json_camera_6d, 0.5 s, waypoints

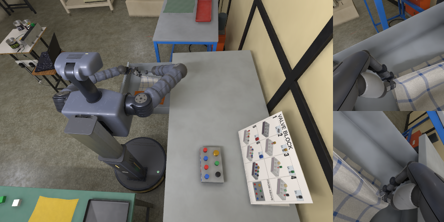R -16 -292 1508, 30 54 79, 19 -84 50, 0, tips 13 41 124, 23 44 124, 8 50 127, -10 43 56, -22 42 51. L -240 -319 1548, 46 53 71, -19 84 -50, 0, tips 16 -43 124, 23 -50 126, 8 -48 125, -10 -43 56, -22 -42 51. Base. Camera 1919, -10 -52 -85
{"right": {"position": [-0.016, -0.292, 1.508], "rotation": [-0.936, -0.004, 0.353, 0.193, -0.843, 0.502], "gripper": 0.000, "thumb": [0.013, 0.041, 0.124], "index": [0.023, 0.044, 0.124], "middle": [0.008, 0.050, 0.127], "ring": [-0.010, 0.043, 0.056], "little": [-0.022, 0.042, 0.051]}, "left": {"position": [-0.240, -0.319, 1.548], "rotation": [0.867, -0.091, -0.489, -0.195, 0.843, -0.501], "gripper": 0.000, "thumb": [0.016, -0.043, 0.124], "index": [0.023, -0.050, 0.126], "middle": [0.008, -0.048, 0.125], "ring": [-0.010, -0.043, 0.056], "little": [-0.022, -0.042, 0.051]}, "base": [0.000, 0.000, 0.000]}

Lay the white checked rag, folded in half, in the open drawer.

{"right": {"position": [-0.005, -0.295, 1.562], "rotation": [-0.928, 0.003, 0.373, 0.197, -0.845, 0.497], "gripper": 0.000, "thumb": [0.018, 0.064, 0.115], "index": [0.020, 0.037, 0.120], "middle": [0.005, 0.037, 0.119], "ring": [-0.010, 0.042, 0.056], "little": [-0.021, 0.042, 0.051]}, "left": {"position": [-0.231, -0.324, 1.605], "rotation": [0.861, -0.092, -0.500, -0.197, 0.847, -0.494], "gripper": 0.000, "thumb": [0.018, -0.065, 0.114], "index": [0.020, -0.038, 0.121], "middle": [0.005, -0.038, 0.119], "ring": [-0.010, -0.043, 0.056], "little": [-0.021, -0.042, 0.051]}, "base": [0.000, 0.000, 0.000]}
